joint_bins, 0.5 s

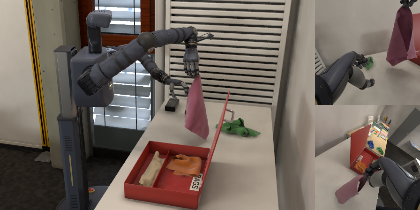R joints 127 -1 -120 60 106 -115 144, 581 -88 1188, 16 -7 -98, -12 -99 5, 0, tips 13 48 120, 21 53 125, 4 54 124, -13 51 122, -28 52 110. L joints 84 72 -107 128 -4 -25 118, 508 154 978, 31 -59 -75, -90 8 -44, 49, tips 14 -15 124, 21 -79 126, 4 -79 125, -12 -79 122, -28 -82 109. Torso joints 681. Base. Camera 482 -1882 1747, -5 92 -38, 100 6 0

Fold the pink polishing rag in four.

128 128 128 128 128 128 128 0 128 128 128 128 128 128 128 128 128 128 128 128 128 128 128 113 117 140 142 119 86 149 147 129 131 128 128 125 128 128 125 128 128 125 128 128 125 128 128 128 128 128
